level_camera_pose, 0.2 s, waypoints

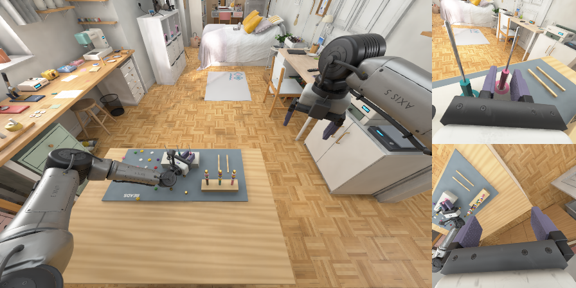R 256 271 308, 0 100 0, 85 0 -53, 94. L -139 617 465, 51 9 86, 86 0 -51, 28. Base. Camera 701, 0 75 66, 100 0 0
R564568327500600500585500447094 L465654366551509586586500449028 B500500500

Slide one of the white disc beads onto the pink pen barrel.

L465654366550510586587500450028
